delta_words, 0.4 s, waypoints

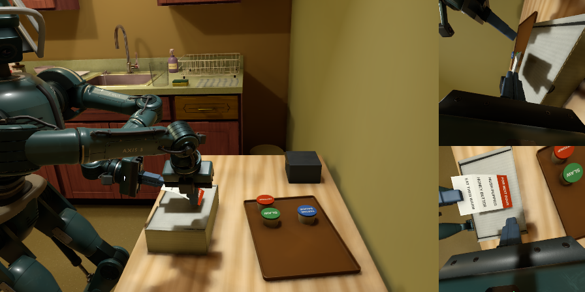R -81 448 728, 4 93 37, 99 0 -11, 0. L -166 446 814, 97 22 -12, -22 98 3, 0. Base. Camera 588, -1 39 92, 100 4 0

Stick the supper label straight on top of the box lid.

R right 4 down 18 away 43 cw 1 open 1 L left 2 down 30 open 1 B500500500
